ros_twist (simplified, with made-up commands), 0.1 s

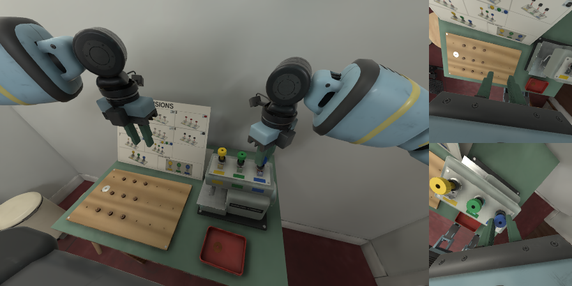R 498 -52 209, 0 0 -100, 75 -66 0, 24. L 450 280 250, 0 0 -100, 0 -100 0, 31. Base. Head 13 41. Camera 203 19 506, 73 17 -66, 23 -97 0

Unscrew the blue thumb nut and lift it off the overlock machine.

right_twist: {linear: {x: -0.001, y: 0.000, z: 0.000}, angular: {x: 0.03, y: -0.07, z: -0.55}}
right_gripper: {position: 0.034}
left_twist: {linear: {x: 0.000, y: 0.000, z: 0.000}, angular: {x: 0.00, y: 0.00, z: 0.00}}
left_gripper: {position: 0.031}
cmd_vel: {linear: {x: 0.000, y: 0.000}, angular: {z: 0.00}}
head: {pan: 0.00, tilt: 0.00}
